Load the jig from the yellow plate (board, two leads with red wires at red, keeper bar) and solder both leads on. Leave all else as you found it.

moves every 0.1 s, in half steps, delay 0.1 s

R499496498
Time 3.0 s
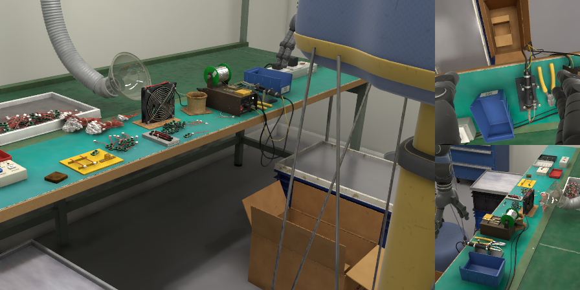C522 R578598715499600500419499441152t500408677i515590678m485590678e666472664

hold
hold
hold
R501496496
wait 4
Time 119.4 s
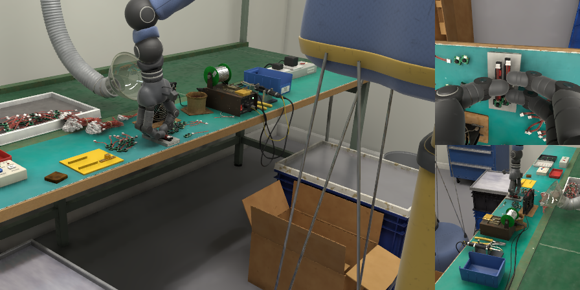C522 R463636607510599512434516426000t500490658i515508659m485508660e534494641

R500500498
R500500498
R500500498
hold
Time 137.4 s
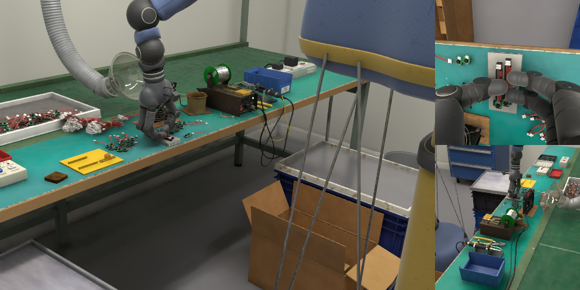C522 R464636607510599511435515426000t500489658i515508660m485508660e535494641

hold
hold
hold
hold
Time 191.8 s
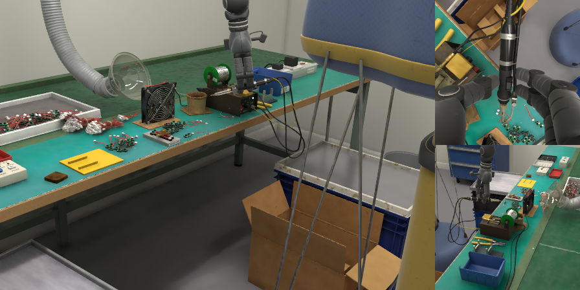C522 R523607650516599502508501400021t500477676i515520678m485523677e596464674

R401498453507470483500e344508448
R398494455508470485500e348504437
R397498453507470483500
R404500456507470483500
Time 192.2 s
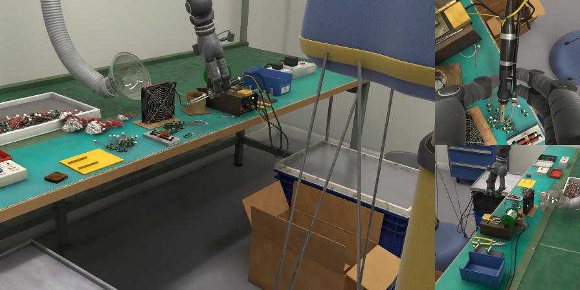C522 R505607641526596510528502404021t500477676i515520678m485523677e562464662

R415504459508470485500
R430510467508470485500e388516417
R454516477506472487500
R473518484506476489500
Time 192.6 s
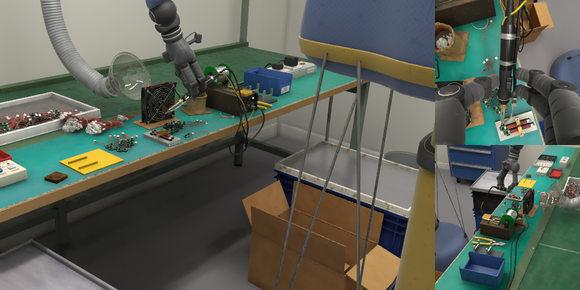C522 R484609632535591522551501414021t500477676i515520678m485523677e535466645

R491516491505484491500e438482443
R495508497503490495500e452470455
R498500498e476484479
hold
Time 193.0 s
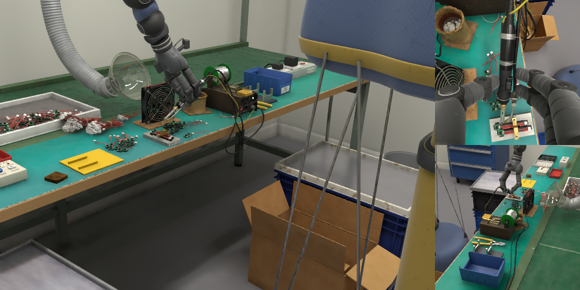C522 R481613631537588529562499421021t500477676i515520678m485523677e523464634

hold
hold
hold
hold
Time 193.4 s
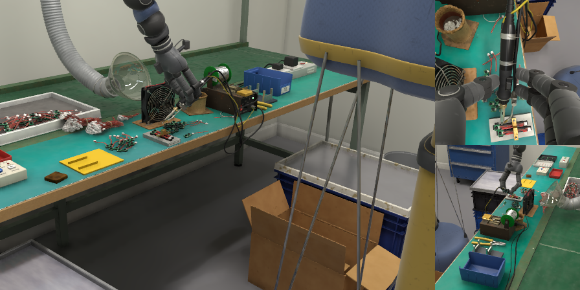C522 R481613631537588529563500422021t500477676i515520678m485523677e523463634

R499498496
hold
hold
hold
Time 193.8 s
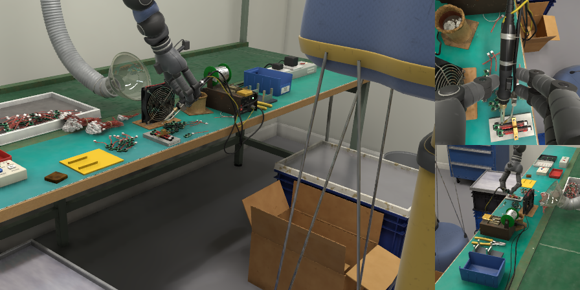C522 R481613630537588529563500422021t500477676i515520678m485523677e523464634

hold
hold
hold
R495500497
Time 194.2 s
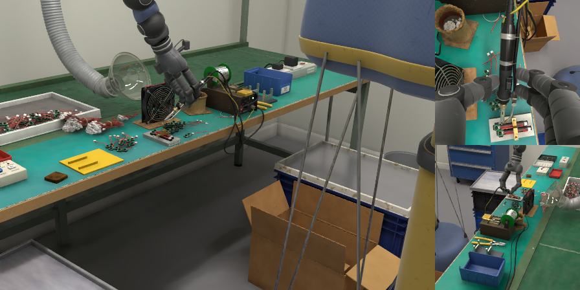C522 R481613630537588529563500422021t500477676i515520678m485523677e523464634

R491504495
R485510494502500498500
R481512493
R485510494502498500500
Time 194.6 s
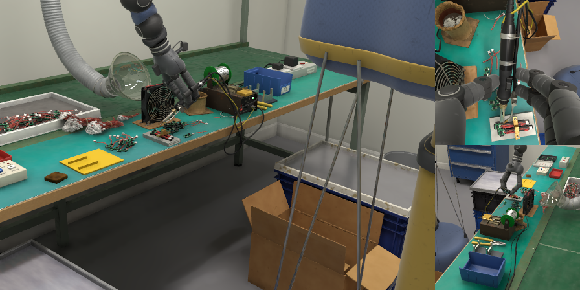C522 R479615630538588530563500422021t500477676i515520678m485523677e521466632

R493506495
R499502496
hold
hold
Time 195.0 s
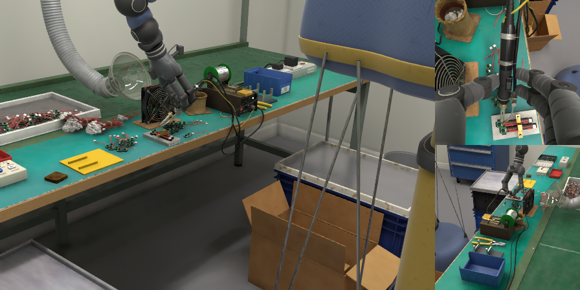C522 R477617630537588530563500422021t500477676i515520678m485523677e519468630

hold
hold
hold
hold
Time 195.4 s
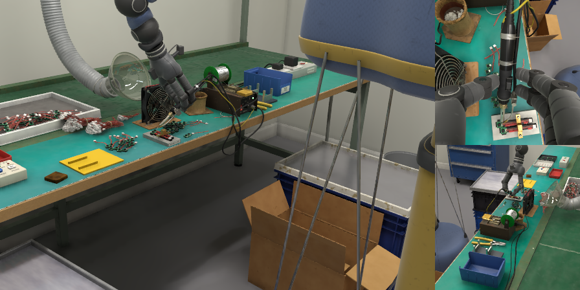C522 R477617630537588530563500422021t500477676i515520678m485523677e519468630

R499498496
R499500496
R499502496
hold
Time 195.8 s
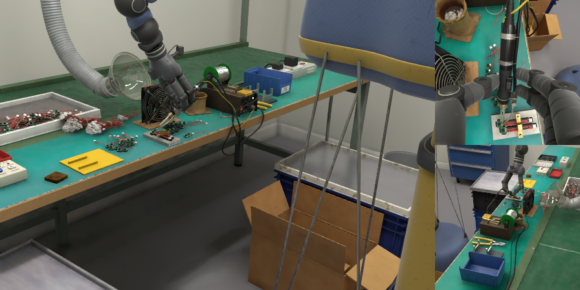C522 R477618629537588530563500422021t500477676i515520678m485523677e519468630

R500500498
R500500498
hold
hold
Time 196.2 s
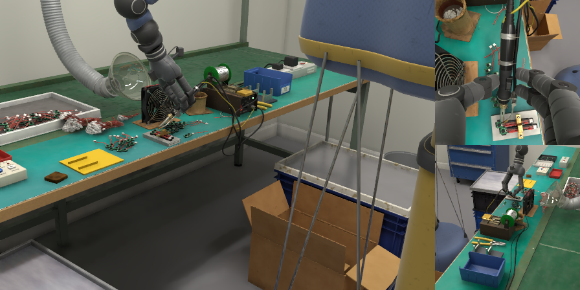C522 R477619629537588530563500422021t500477676i515520678m485523677e519469630

hold
hold
hold
hold
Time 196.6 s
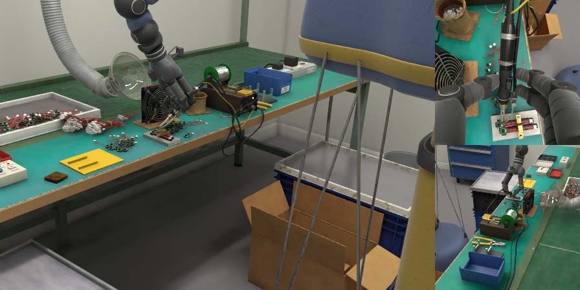C522 R477619629537588530563500423021t500477676i515520678m485523677e519469630

hold
R500498498
hold
hold
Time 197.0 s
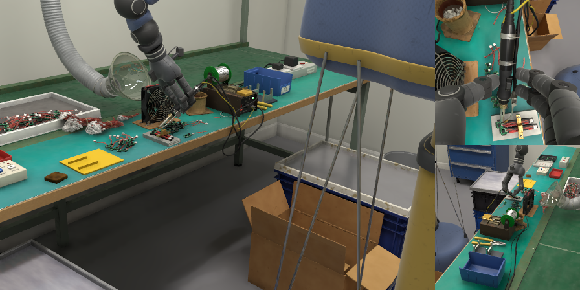C522 R477619630537588530563500422021t500477676i515520678m485523677e519469630

R501498496
hold
hold
hold
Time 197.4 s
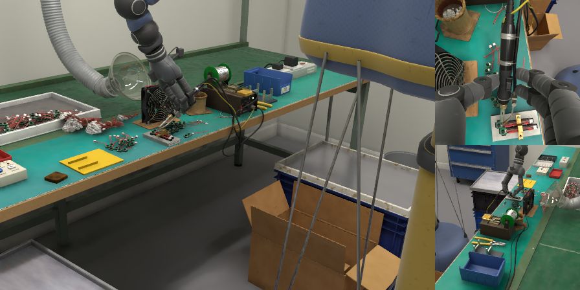C522 R477619629537588530563500422021t500477676i515520678m485523677e519469630

hold
hold
hold
hold
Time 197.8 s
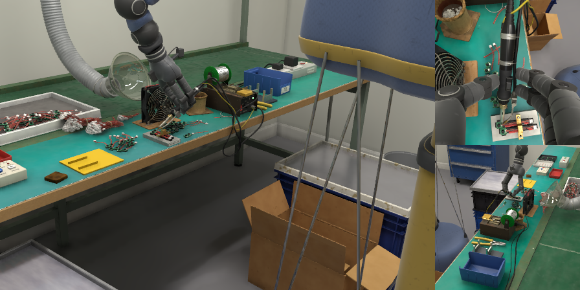C522 R477619629537588530563500422021t500477676i515520678m485523677e519469630

hold
hold
hold
hold
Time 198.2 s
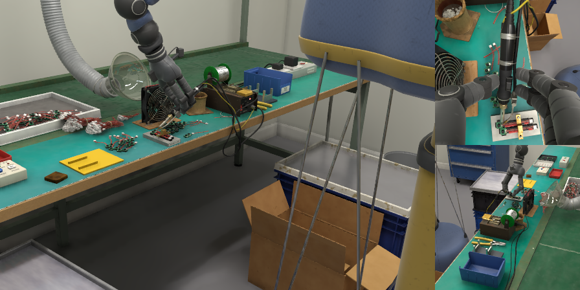C522 R477619629537588530563500422021t500477676i515520678m485523677e519469630

hold
hold
R500498498
hold
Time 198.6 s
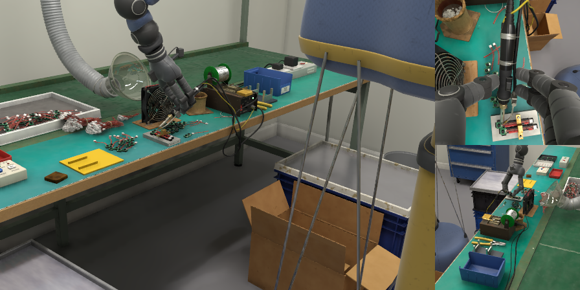C522 R477619629537588530563500422021t500477676i515520678m485523677e519469630

hold
hold
hold
hold
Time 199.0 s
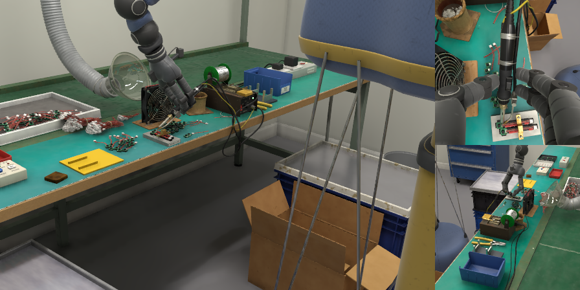C522 R477619629537588530563500423021t500477676i515520678m485523677e519469630

hold
hold
hold
hold
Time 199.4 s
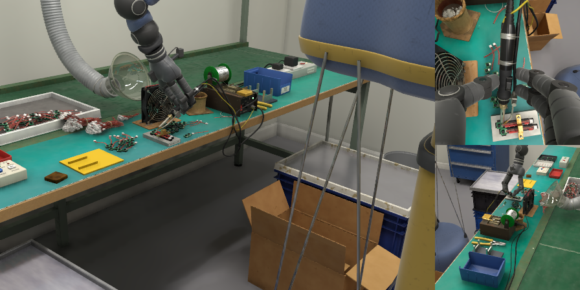C522 R477619629537588530563500422021t500477676i515520678m485523677e519469630

R500492498
R499488496
R499484494
R500484490
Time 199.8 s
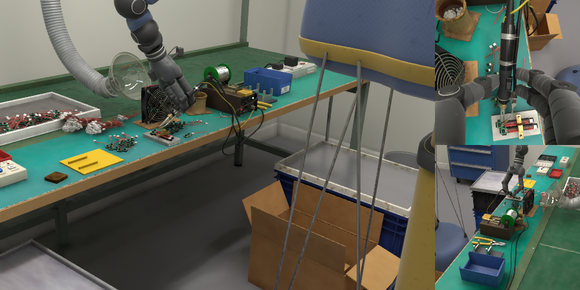C522 R477618629537588530563500422021t500477676i515520678m485523677e519469630

R497490484
R497496478500502498500
R497500480
R498500488
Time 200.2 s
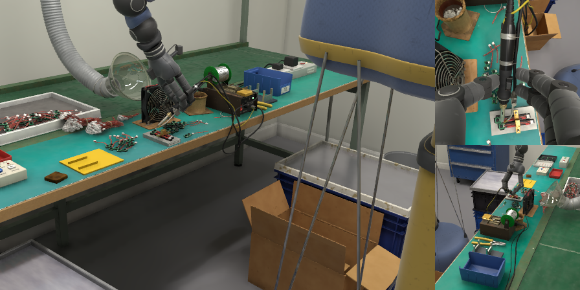C522 R476617627538588530563500422021t500477676i515520678m485523677e518468629

hold
hold
hold
hold
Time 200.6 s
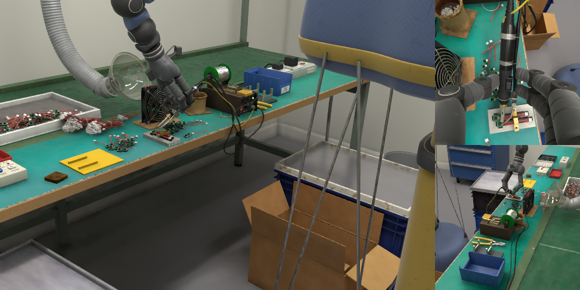C522 R476617626538588530562499422021t500477676i515520678m485523677e518469628

hold
R500498498
R500500498
R502502498502498500500
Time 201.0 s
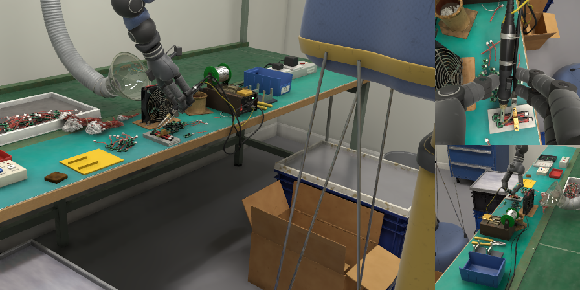C522 R476617626538588530562499422021t500477676i515520678m485523677e518469628

hold
R499500496t500521492
R499500496
R500502498
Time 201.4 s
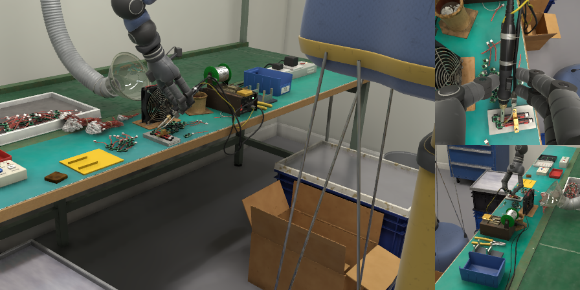C522 R476618626538587531563500422021t500477676i515520678m485523677e518469628

hold
hold
hold
hold
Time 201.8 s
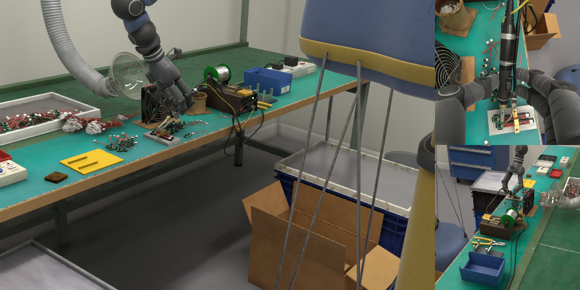C522 R476619626538587531563500422021t500477676i515520678m485523677e518470628

hold
hold
hold
hold
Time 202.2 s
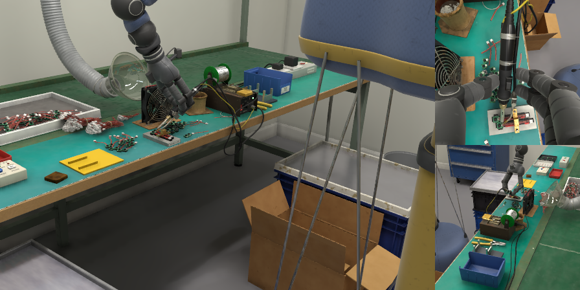C522 R476619626538587531563500422021t500477676i515520678m485523677e518470628

hold
R501498496
hold
hold
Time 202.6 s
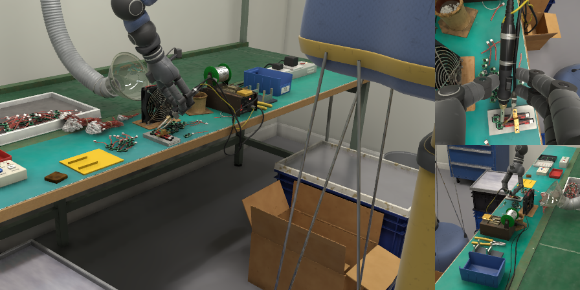C522 R476619626538587531563500422021t500477676i515520678m485523677e518470628

R500498498
hold
hold
hold
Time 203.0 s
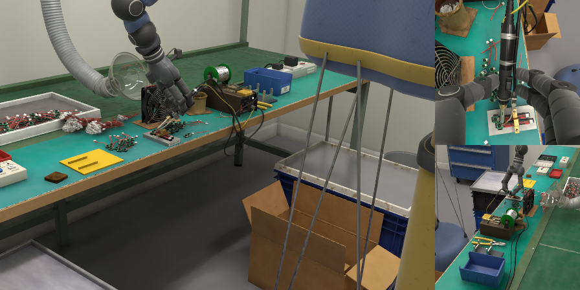C522 R476619626538587531563500422021t500477676i515520678m485523677e518470628

hold
hold
hold
hold
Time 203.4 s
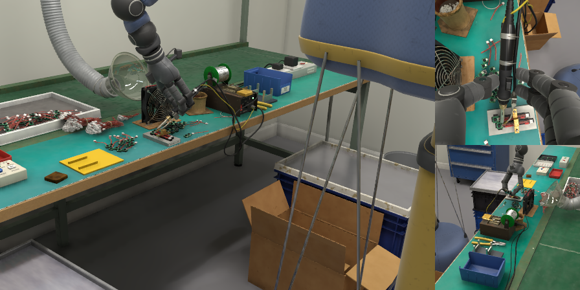C522 R476619626538587531563500422021t500477676i515520678m485523677e518470628

hold
hold
hold
hold
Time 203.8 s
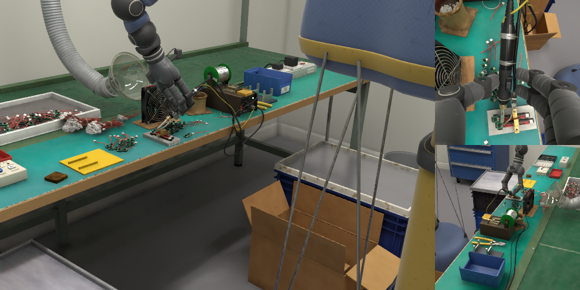C522 R476619626538587531563500422021t500477676i515520678m485523677e518470628

hold
hold
hold
hold
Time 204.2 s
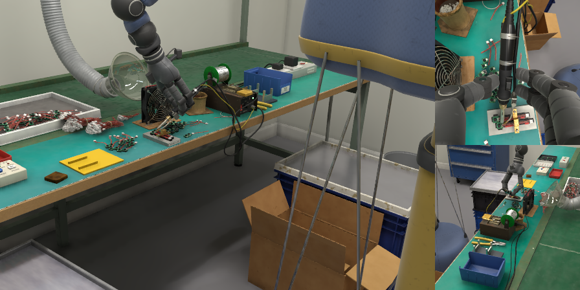C522 R476619626538587531563500422021t500477676i515520678m485523677e518470628

hold
hold
hold
hold
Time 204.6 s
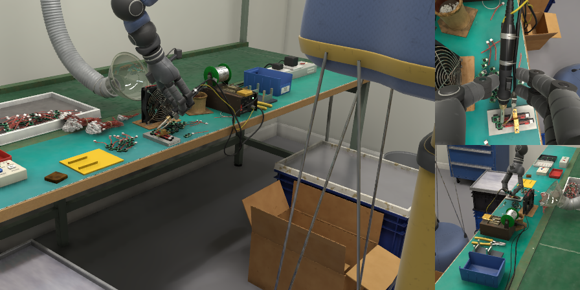C522 R476619626538587531563500422021t500477676i515520678m485523677e518470628

hold
hold
hold
R500494498
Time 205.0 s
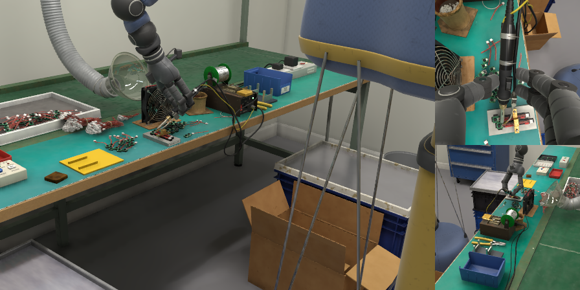C522 R476619626538587531563500422021t500477676i515520678m485523677e518470628

R502488498
R507482503
R511480508
R519480515
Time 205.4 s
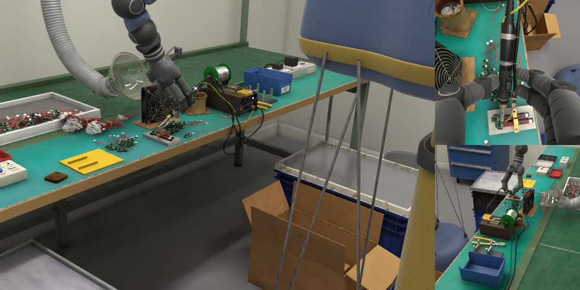C522 R476618626538587531563500422021t500477676i515520678m485523677e518469629

R522482521
R519484517
R514488510
R507492505
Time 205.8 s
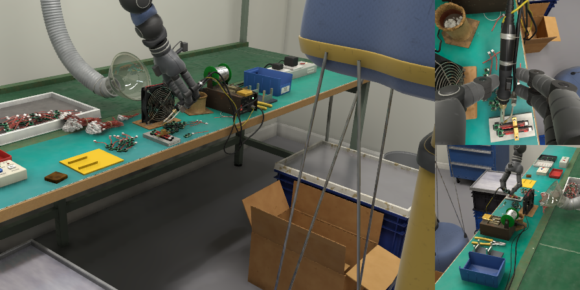C522 R480614630538587531563500423021t500477676i515520678m485523677e522465633

hold
hold
hold
hold
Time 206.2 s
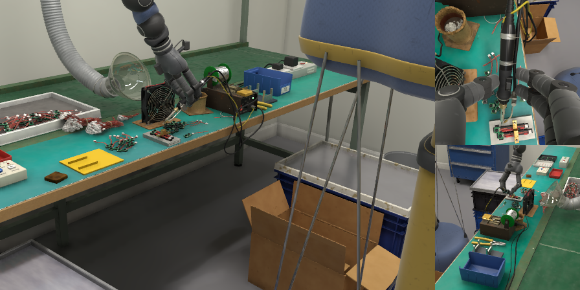C522 R481614631538587531563500422021t500477676i515520678m485523677e523465634

hold
hold
hold
hold
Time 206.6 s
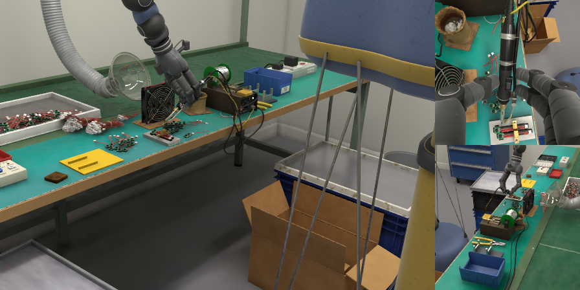C522 R481614631538587531563500422021t500477676i515520678m485523677e523465634

hold
hold
R502492498e495496497
R504486497500502500500
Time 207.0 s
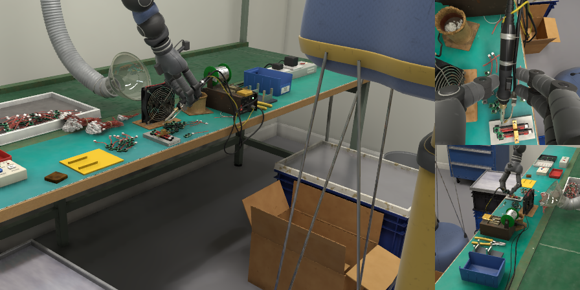C522 R481614631538587531563500422021t500477676i515520678m485523677e523465634

R512482502498506502500
R526480508499510504500
R543480517497516509500
R560482523496522513500
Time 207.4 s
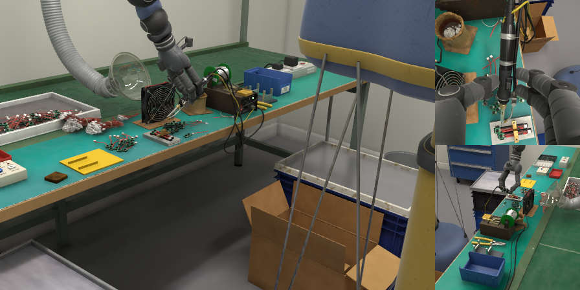C522 R484611632537588529560501420021t500477676i515520678m485523677e526462637

R574486531494528515500
R582490534492532515500e617488585
R586492533493532517500e626490581
R586492533493532517500e636494576
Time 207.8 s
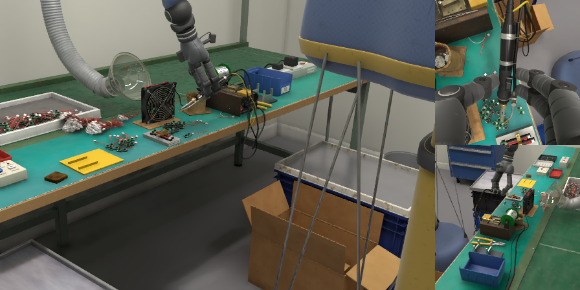C522 R496609638533592520546503411021t500477676i515520678m485523677e547458653

R584494533493532517500e638500567
R582492534492532515500e643502560
R581490538492534515500e646504552
R582496542494534515500e647506544
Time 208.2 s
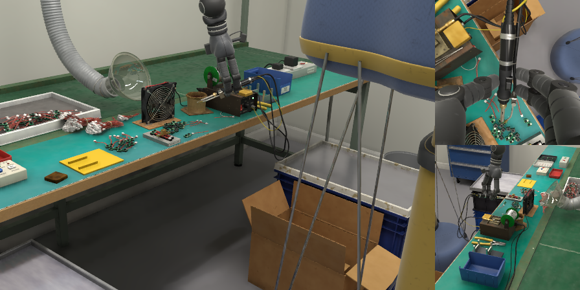C522 R515607646523597507521502402021t500477676i515520678m485523677e576456668

R573496551498534514500e635508531
R568498558500534514500e627510522
R564502561502534512500e618512516
R561500565502534512500e623526511
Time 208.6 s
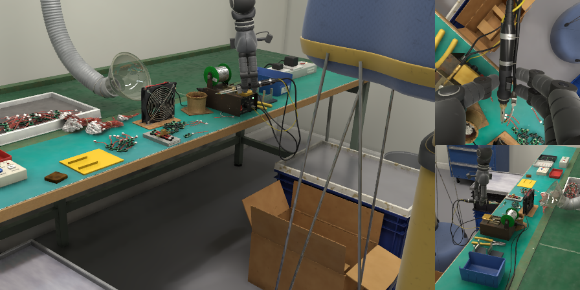C522 R531608657512599501495501400021t500477676i515520678m485523677e605458675

R561504567502534512500e637556507
R562502569504534512500
R558502574504534512500e608538493
R548504573504532512500e588526492
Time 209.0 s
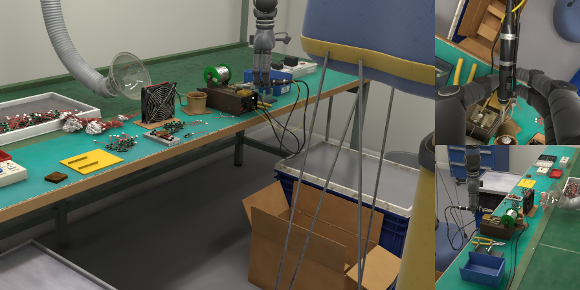C522 R544609672504600500470501405021t500477676i515520678m485523677e632465676

R537506579504530510500e565518490
R519506584506524509500e538514494
R501510593507520509500e514510496
R491518595507516509500e492520501
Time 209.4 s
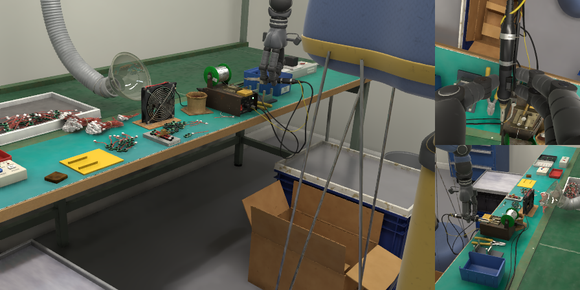C522 R552610690496600502450500413021t500477676i515520678m485523677e647468674

R483514598507516509500e480512503
R483518596507514509500
R484514588509514509500
R487520571509514509500
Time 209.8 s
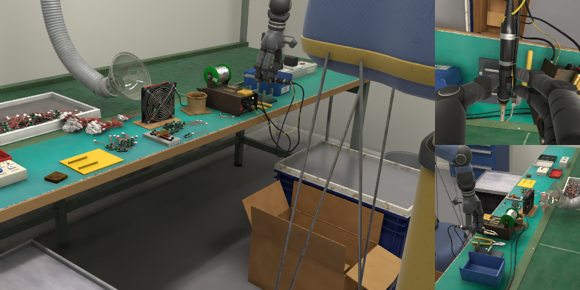C522 R549615711491599507440500420021t500477676i515520678m485523677e645471675

R491522548507512507500
R492522528507510507500
R495516509507508505500
R498510498
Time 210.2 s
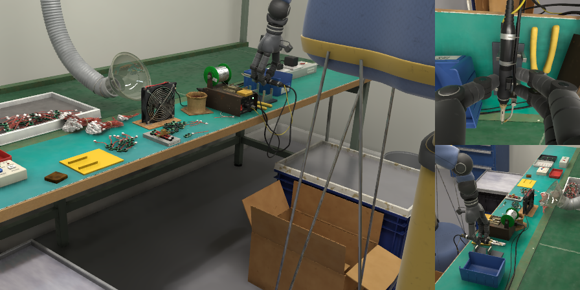C522 R547620724487598512433500426021t500477676i515520678m485523677e643475675

hold
R499498496
hold
hold
